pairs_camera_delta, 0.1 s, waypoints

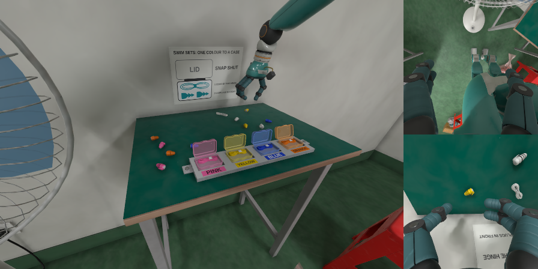R 202 -157 626, -12 79 60, -91 15 -38, 56, tips 0 -43 143, 12 30 131, -12 30 131. L -227 -7 -125, 0 86 51, 70 -37 61, 126, tips 0 75 145, 12 -74 147, -12 -74 147. Base. Head -45 31. Camera 247, 0 -86 -51

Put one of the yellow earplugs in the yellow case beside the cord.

R: position x=+0 y=+2 z=+2 rotation rx=-1.9 ry=+8.9 rz=+3.7 grip=-22 thumb thumb_x=+0 thumb_y=+14 thumb_z=-13 index index_x=+0 index_y=-8 index_z=+0 middle middle_x=+0 middle_y=-8 middle_z=+0 | L: position x=+0 y=+0 z=-1 rotation rx=+0.2 ry=+0.0 rz=+0.3 | base forward=+0 left=+0 turn_left=+0.0 | head pan=+0.3 tilt=-0.1
